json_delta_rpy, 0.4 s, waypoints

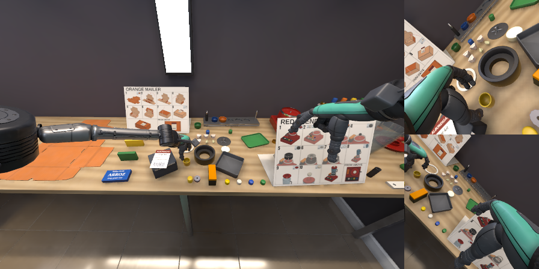R 380 -292 330, -1 0 -100, 97 26 0, 96, tips 15 -12 123, 23 106 124, 6 106 125, -10 40 66, -21 39 60. L 569 84 82, 1 0 -100, -96 27 -1, 51, tips 15 -14 124, 24 -80 126, 7 -80 125, -10 -40 66, -21 -39 59. Base. Head 0 36. Camera 110 0 573, 78 0 -63, 0 -100 0

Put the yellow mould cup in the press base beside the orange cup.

{"right": {"position": {"x": -0.2, "y": -0.1, "z": 0.0}, "thumb": {"thumb_x": -0.1, "thumb_y": 0.3, "thumb_z": 0.1}, "index": {"index_x": -0.2, "index_y": 0.1, "index_z": 0.0}, "middle": {"middle_x": -0.2, "middle_y": 0.0, "middle_z": 0.0}, "ring": {"ring_x": -0.1, "ring_y": 0.0, "ring_z": -0.2}, "little": {"little_x": 0.2, "little_y": 0.0, "little_z": 0.0}}, "left": {"position": {"x": 4.4, "y": -3.8, "z": -46.9}, "rotation": {"roll": -0.5, "pitch": 0.3, "yaw": 0.5}, "thumb": {"thumb_x": 0.1, "thumb_y": 0.2, "thumb_z": 0.0}, "index": {"index_x": 0.0, "index_y": -0.2, "index_z": 0.0}, "middle": {"middle_x": 0.0, "middle_y": -0.3, "middle_z": -0.1}, "ring": {"ring_x": 0.0, "ring_y": 0.2, "ring_z": -0.7}, "little": {"little_x": 0.2, "little_y": -0.1, "little_z": 0.0}}, "base": {"forward": -0.1, "left": 0.1, "turn_left": 0.0}, "head": {"pan": -0.2, "tilt": -0.2}}
